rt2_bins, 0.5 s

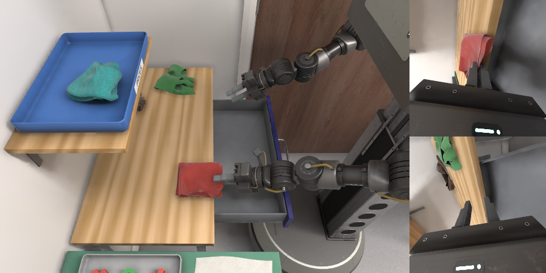R 404 -259 817, 82 0 -57, -57 0 -82, 30. L 462 85 771, 92 -13 -37, -37 5 -93, 4. Base. Camera 477 516 1557, 3 -61 -79, -100 -2 -2

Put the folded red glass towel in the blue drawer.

0 128 128 128 128 128 128 186 125 128 128 129 133 128 255 128 128 128
